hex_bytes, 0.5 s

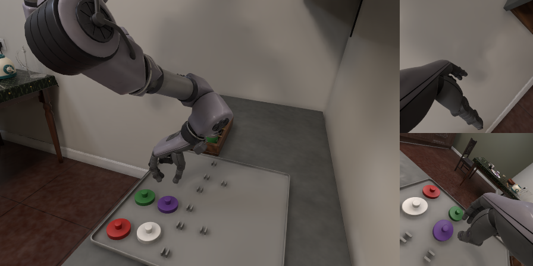R -65 427 541, 0 100 0, -98 -1 20, 27, tips 15 26 125, 22 68 125, 5 68 125, -11 40 66, -27 38 59. L -298 372 1299, -31 89 33, -50 14 -85, 96, tips 15 12 123, 26 -105 124, 5 -106 125, -16 -106 122, -40 -102 103. Base. Camera 503, 2 47 88, 100 -5 0

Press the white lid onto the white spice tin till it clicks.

D4B83A8B48137FC50BB8A800800800800800800800800800800800800800800800800800800800800800000800800800800800800800800800800800800800800800800800800
